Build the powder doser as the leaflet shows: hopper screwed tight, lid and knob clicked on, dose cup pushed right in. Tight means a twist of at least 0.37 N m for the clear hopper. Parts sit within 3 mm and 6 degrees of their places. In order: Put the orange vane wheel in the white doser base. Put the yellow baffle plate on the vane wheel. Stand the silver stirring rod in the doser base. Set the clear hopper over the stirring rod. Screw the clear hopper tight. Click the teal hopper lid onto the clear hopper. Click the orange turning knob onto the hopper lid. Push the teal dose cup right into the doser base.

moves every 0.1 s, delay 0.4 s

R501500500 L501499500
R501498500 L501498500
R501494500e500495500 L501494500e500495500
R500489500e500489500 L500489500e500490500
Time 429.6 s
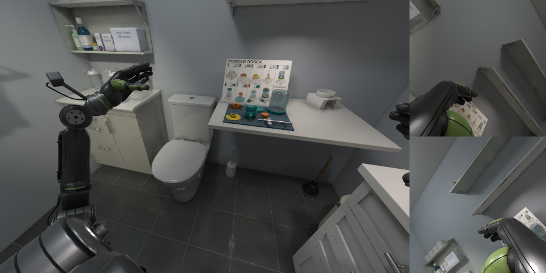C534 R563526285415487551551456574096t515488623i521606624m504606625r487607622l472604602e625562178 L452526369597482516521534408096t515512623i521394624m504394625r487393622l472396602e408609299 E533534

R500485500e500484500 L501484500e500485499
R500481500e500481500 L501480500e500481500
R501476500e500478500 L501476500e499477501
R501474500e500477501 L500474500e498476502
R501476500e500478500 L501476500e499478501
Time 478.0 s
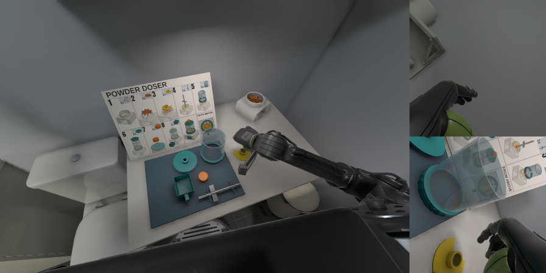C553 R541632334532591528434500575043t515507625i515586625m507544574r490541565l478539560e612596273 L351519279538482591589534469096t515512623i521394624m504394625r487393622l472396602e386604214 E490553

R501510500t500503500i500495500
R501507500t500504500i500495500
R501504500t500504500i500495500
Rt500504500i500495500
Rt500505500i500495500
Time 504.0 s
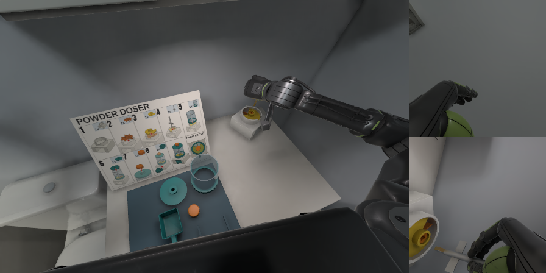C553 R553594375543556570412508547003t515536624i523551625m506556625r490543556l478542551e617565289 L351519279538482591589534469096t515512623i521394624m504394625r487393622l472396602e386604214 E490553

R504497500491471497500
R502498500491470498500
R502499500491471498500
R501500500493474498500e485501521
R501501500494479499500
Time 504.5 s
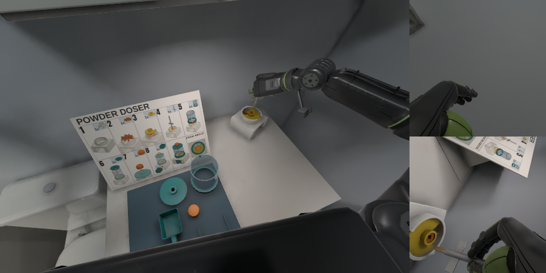C553 R554594375508567574402517495003t515536624i523551625m507556625r490543556l478542551e621559285 L351518279538482591589534469096t515512623i521394624m504394625r487393622l472396602e386604214 E490553

R501500500495484499500
R501500499496487498500
R501500499498491498500
R501500499499496499500
hold
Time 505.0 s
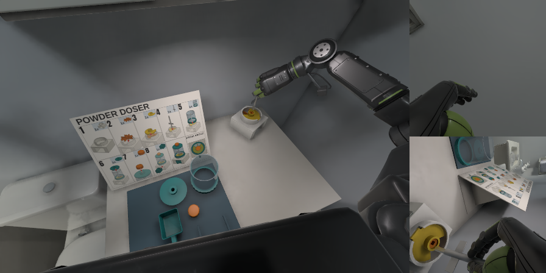C553 R554594375478577560417516447003t515536624i523551625m507556625r490543556l478542551e614560294 L351518279538483591589534469096t515512623i521394624m504394625r487393622l472396602e386604214 E490553

hold
hold
R501501499500501502500
R502503499500501504500
R502505499499501504500
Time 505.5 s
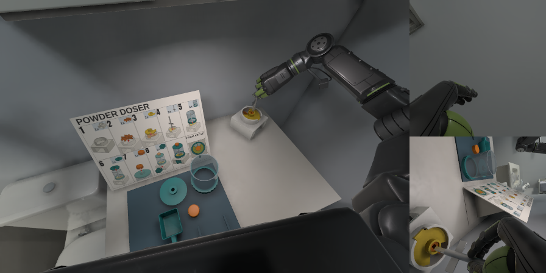C553 R554595374471580553425516435003t515536624i523551625m507556625r490543556l478542551e610560299 L351518279538482591589534469096t515512623i521394624m504394625r487393622l472396602e386604214 E490553

R502505499i500501500m499490495
R500505499500500501500
R500505499
R500504499
R500504499
R501504499
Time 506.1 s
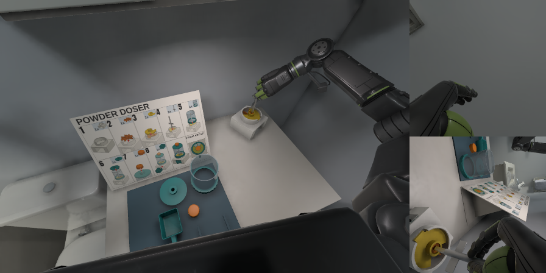C553 R554597374468579552424512436003t515536624i523551625m506556625r490543556l478542551e610561298 L351518279538482591589534469096t515512623i521394624m504394625r487393622l472396602e386604214 E490553

R501505499
R500505499
R500505499
R500504499
R501504499
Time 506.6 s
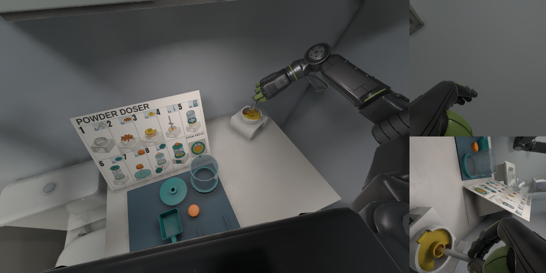C553 R554600374468579553424511436003t515536624i523552625m506556625r490543556l478542551e611563298 L351518279538482591589534469096t515512623i521394624m504394625r487393622l472396602e386604214 E490553

R501504499
R501505499
R500504499
R500503499
hold
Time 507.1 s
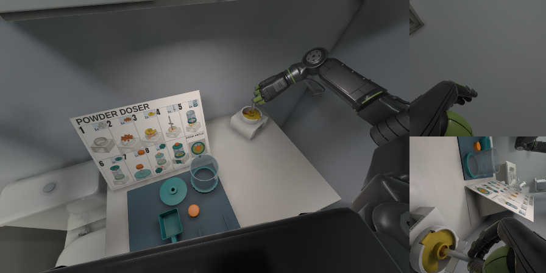C553 R554603374468579552424511436003t515536624i524552625m506556625r490543556l478542551e610564298 L351518279538482591589534469096t515512623i521394624m504394625r487393622l472396602e386604214 E490553

R501500499
hold
hold
Rt498506498m500494497
Rt500501500m500499500
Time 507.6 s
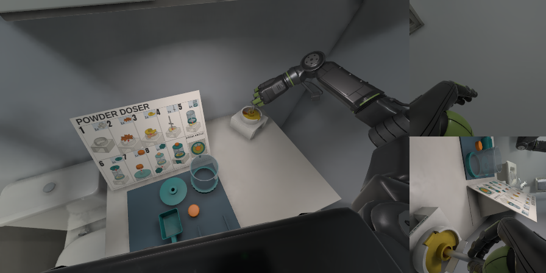C553 R554605375468579553424511436003t515536624i524552625m506556625r490543556l478542551e610565298 L351518279538482591589534469096t515512623i521394624m504394625r487393622l472396602e386604214 E490553

Rt500498500i500502500m500502500
R501499498t500497500i500504500m500504500
Rt500493499i501512500m500509499r500499501l500499501
R502498496t500486500i500517501m500515500r500499502
R506497489t500490500m500512500r500498506l501498505
R510497479m500506500r500499504l501499503
R506496469498501499500i500503500r500499507l501499506e519492477
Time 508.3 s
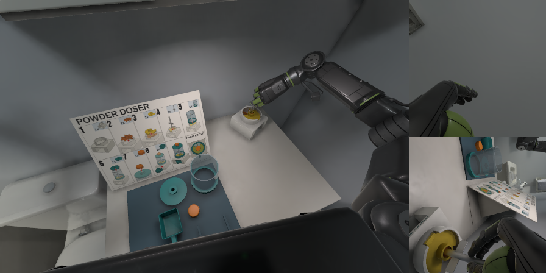C553 R554605374468579552424511436008t515533624i523554624m506558625r490543556l478542551e610565297 L351518279538482591589534469096t515512623i521394624m504394625r487393622l472396602e386604214 E490553

R497495462495503498500r500499505e518489477
R480494459492504497500r500499503l500499504e512491484
R466494457489505497500r500500502e506494492
R459494458488506496500r500500501
R458493461488506496500
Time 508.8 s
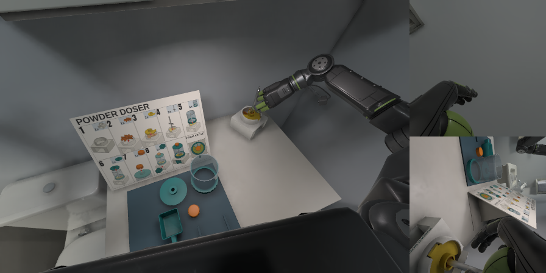C553 R557605366469580552423511437034t515522624i524571625m506572625r490541562l478540556e616563290 L351518279539482591589534469096t515512623i521394624m504394625r487393622l472396602e386604214 E490553

R457494461487506496500
R457494461487506496500
R457494460488506495500
R457494460488507495500e482499523
R457494461488507496500e479497525
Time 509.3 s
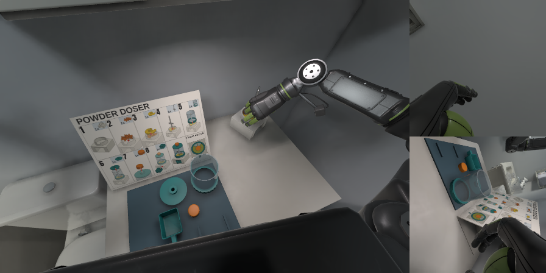C553 R540602344480590539418506443035t515522624i524572625m506572625r490540566l478539560e619560288 L351518279538482591589533469096t515512623i521394624m504394625r487393622l472396602e386604214 E490553

R458495461488506496500e475498527
R462496464488506496500e473501526
R465497467489506497500e472499524
R471498473491505497500e475500520
R478501478494504498500e478502515
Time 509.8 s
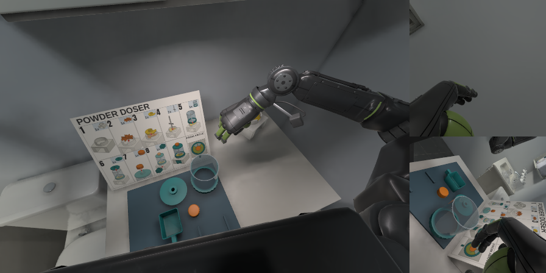C553 R518600322492598519412502452035t515522624i524572625m506572625r490540566l478539560e610560299 L351519279538482591589534469096t515512623i521394624m504394625r487393622l472396602e386604214 E490553

R487506486496502499500
R495511492498501500500
R499508496
hold
hold
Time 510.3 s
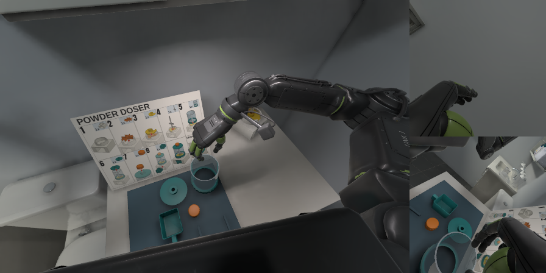C553 R500599305500600502408501460035t515522624i524572625m506572625r490540566l478539560e596560311 L351519279538482591589533469096t515512623i521394624m504394625r487393622l472396602e387604214 E490553

hold
Ri500501500
Rt500493501i500510500m500504500r500500501
Rt500475501i500529497m500520500r499501514l501499505
Rt500457493i498541491m499540494r497524541l499508530
Rt498455485i497543484m498545488r494565545l494542545
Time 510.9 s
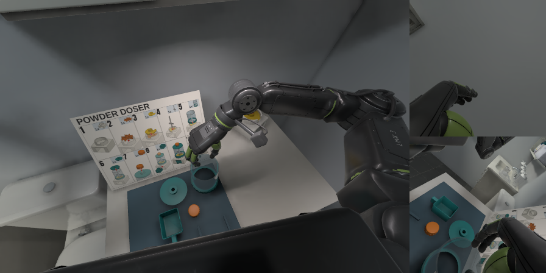C553 R498602303500600500408500461035t515522624i524572625m506572625r490540566l478539560e595561311 L351519279538482591589533469096t515512623i521394624m504394625r487393622l472396602e386604214 E490553

Rt499466482i498531484m498536485r498585522l489579523
Rt498483488m499521488r500565498l490575495
Rt501493493r503526492l497542481
Rr501510494l502511490
R501500499t502504503i500495504m500495504r500497503l504497503
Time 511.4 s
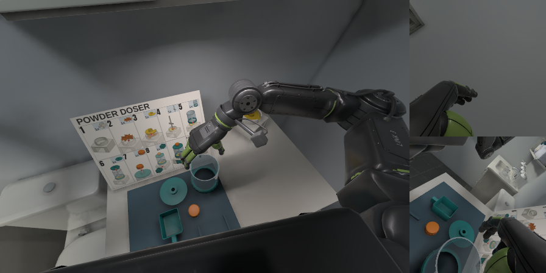C553 R499602303500600500408500461096t515481620i522613617m505609620r487563608l477547592e595561311 L351519279538482591589533469096t515512623i521394624m504394625r487393622l472396602e386604214 E490553

R501505498t501505505r500497503l502497503
R500512497499500500500t500504504i500495504m500495504r500496504l501497503
R500518496t500504504i500496504m500495504r500496504l501495505
R500521496500500500500t500504503i500496504m500495504r500496504l500495505
R501520497i500495504m500495504r500494504l500495504
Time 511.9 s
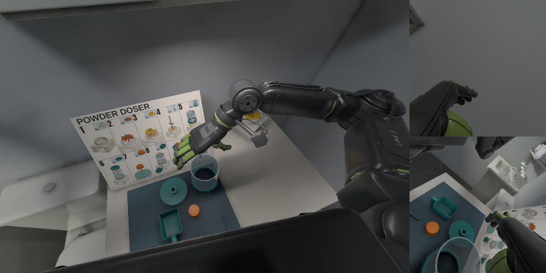C553 R499603303500600501408500461096t515464607i521629608m504629609r487628607l471620589e595562311 L351519279538482591589533469096t515512623i521394624m504394625r487393622l472396602e386604214 E490553

R501516499t500503501i500494504m500495503r500494504l500495504
R501513499t500503502i500494504m500495504r500494504l500491506
R501510499t500504502i500495503m500495503r500495503
R501507499t500505503i500495503m500496503r500494503
R501505499t500505503i500495503m500495503r500494503l500496502
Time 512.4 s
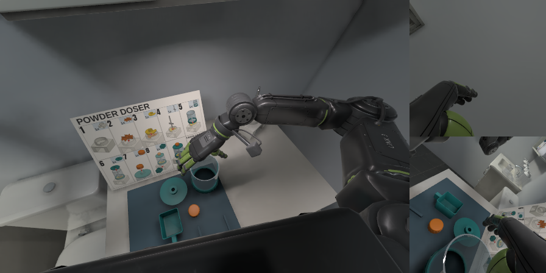C553 R498612301500600500408500461096t515472614i521621615m504620617r488620614l472611598e594566311 L351519279538482591589533469096t515512623i521394624m504394625r487393622l472396602e386604214 E490553

R502503499t500505503m500495503r500495503l500496502
Rt500504503i500496503m500495503r500496502
R501499500t500503502i500496503m499495503r500495501l500502499
Rt500506503i500494503m499495502r500495501
Rt500507503i500492503m500495501r500494500l500499501
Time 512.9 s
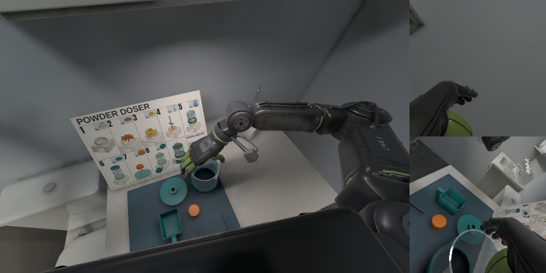C553 R498617301500600500408500461096t515478618i521613620m504613622r488611619l472601604e594569310 L351519279538482591589533469096t515512623i521394624m504394625r487393622l472396602e386604214 E490553

Ri500498501m500495500r500495500l500501499
Rt500500499m500496500r500495500l500497501
Rm500496500r500495500l500495502
Rm500495500r500495500l500494502
Rt500498500r500495500l500494502
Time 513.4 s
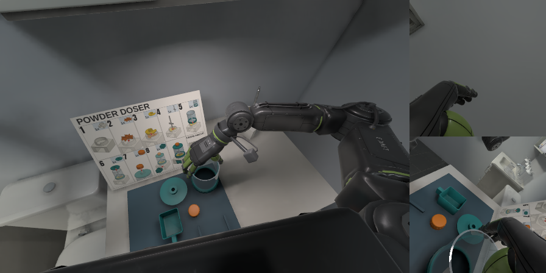C553 R498618301500600500408500461096t515485622i521606624m504605626r488603622l472601604e594569310 L351519279538482591589533469096t515512623i521394624m504394625r487393622l472396602e386604214 E490553

Rt500498499m500495500r500495500l500495501
Rt500498499m500495500r500495500l499498500
Rt500507502i500497501m500499500r500504500l499512496
Rt500519505i499491503m500497500
Rt500531506i499485504m500494500
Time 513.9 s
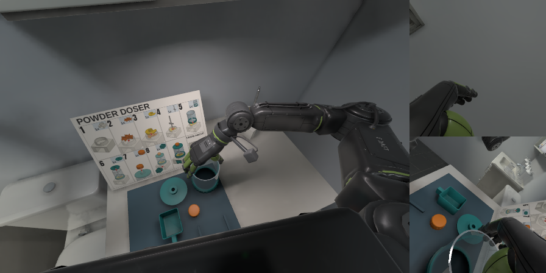C553 R498618301500600500408500461096t515484621i521606624m504598625r488594621l473588609e594569310 L351519279538482591589533469096t515512623i521394624m504394625r487393622l472396602e386604214 E490553

Rt501531504i499484504m500491500
Ri499483504m500489500
R502499499
R505491501500501501500t500527503i499482504
R509483504500502502500
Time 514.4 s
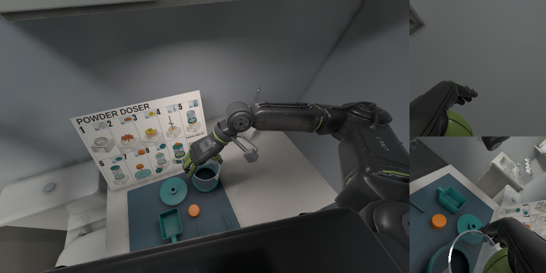C553 R498618302500600500408500461096t515487622i521604625m504597625r488596622l473596607e594569310 L351519279538482591589534469096t515512623i521394624m504394625r487393622l472396602e386604214 E490553

R518478511500504504500
R529476517499506505500e531485479
R541474524499508507500t499526503i500481504m501487500e539484468
R548474529499510508500e542486460
R551474531499511508500e536487459
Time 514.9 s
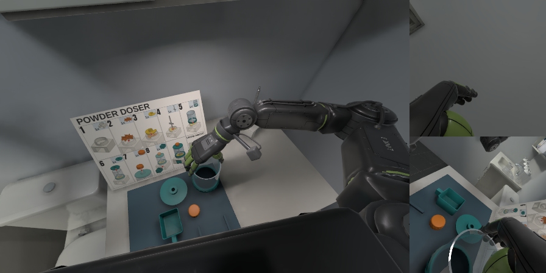C553 R500614302499600500407499463096t516489623i521604625m503598626r488597622l472597606e597568309 L351519279538482591589533469096t515512623i521394624m504394625r487393622l472396602e386604214 E490553

R551474532499511508500e531487460
R551474531499511508500
R550474531499511508500t498525503
R550474531500511508500
R551474531499511508500
